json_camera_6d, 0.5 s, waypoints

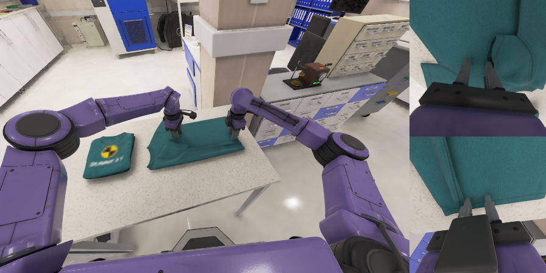R 140 -11 683, 0 65 76, -27 -74 62, 32. L -135 -9 681, 0 64 77, -25 74 -62, 32. Base. Head -5 50. Camera 539, 0 -64 -77
{"right": {"position": [0.140, -0.011, 0.683], "rotation": [-0.964, 0.205, -0.172, -0.268, -0.736, 0.622], "gripper": 0.032}, "left": {"position": [-0.135, -0.009, 0.681], "rotation": [0.969, 0.190, -0.161, -0.249, 0.742, -0.622], "gripper": 0.032}, "base": [0.000, 0.000, 0.000], "head": [-0.088, 0.872]}

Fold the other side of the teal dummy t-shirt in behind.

{"right": {"position": [0.127, -0.072, 0.636], "rotation": [-0.961, 0.209, -0.179, -0.275, -0.740, 0.613], "gripper": 0.032}, "left": {"position": [-0.161, -0.076, 0.639], "rotation": [0.963, 0.207, -0.176, -0.271, 0.737, -0.619], "gripper": 0.032}, "base": [0.000, 0.000, 0.001], "head": [-0.090, 0.872]}
